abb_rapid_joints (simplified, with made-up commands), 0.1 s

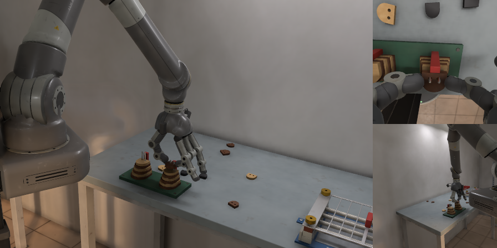R joints -50 35 -50 129 36 43 18, 466 40 81, 0 0 -100, 44 -90 0, 28, tips 0 -27 158, 30 95 176, 0 24 160, -30 103 174. Torso joints 791. Base. Camera -145 -922 638, 53 77 -35, 83 -55 5
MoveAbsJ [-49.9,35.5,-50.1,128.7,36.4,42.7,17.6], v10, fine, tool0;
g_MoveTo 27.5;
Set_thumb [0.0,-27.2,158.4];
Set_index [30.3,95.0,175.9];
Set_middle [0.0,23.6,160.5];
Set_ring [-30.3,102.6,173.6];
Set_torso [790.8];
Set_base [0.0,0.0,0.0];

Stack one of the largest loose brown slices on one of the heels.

MoveAbsJ [-49.2,36.0,-49.2,128.8,37.5,42.1,17.1], v40, fine, tool0;
g_MoveTo 12.7;
Set_thumb [0.0,-16.9,153.3];
Set_middle [0.0,8.1,153.0];
Set_ring [-30.3,108.3,169.8];
